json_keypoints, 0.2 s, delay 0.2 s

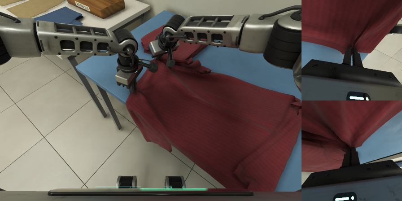R 631 -30 847, 45 22 -87, -44 90 0, 3. L 463 74 818, 0 0 -100, -91 41 0, 7. Base. Head 0 56. Camera 111 0 1259, 56 0 -83, 0 -100 0
{"right": {"points": [577.3, -55.8, 951.4, 636.3, -40.0, 847.5, 626.1, -19.2, 847.4]}, "left": {"points": [463.3, 73.6, 938.1, 451.0, 79.0, 818.1, 475.4, 68.1, 818.1]}, "base": [0.0, 0.0, 0.000], "head": [0.001, 0.979]}

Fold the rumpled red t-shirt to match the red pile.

{"right": {"points": [578.1, -55.7, 951.5, 640.5, -46.7, 847.6, 623.7, -12.4, 847.5]}, "left": {"points": [463.2, 73.5, 938.1, 444.9, 81.6, 818.1, 481.1, 65.3, 818.1]}}
